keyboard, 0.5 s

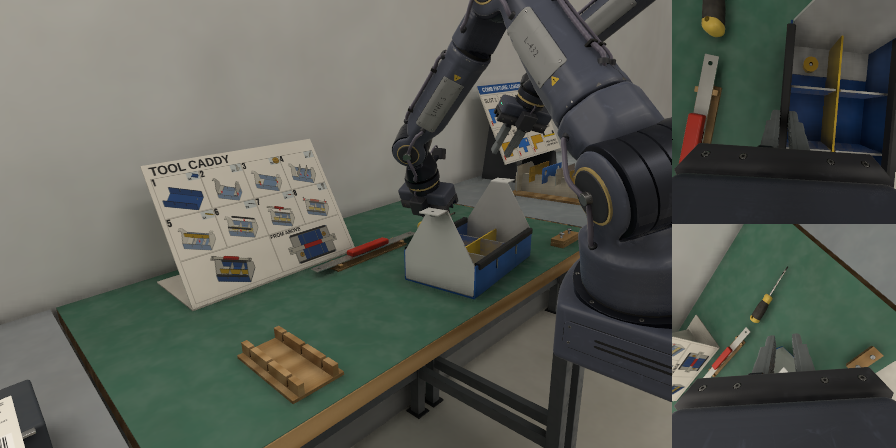R 384 183 1094, -30 87 39, 95 32 3, 22. L 203 330 964, 28 91 31, 73 0 -68, 11. Base. Camera 1253, -2 30 95, 100 6 0

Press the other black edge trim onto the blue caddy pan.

L> f1 z11
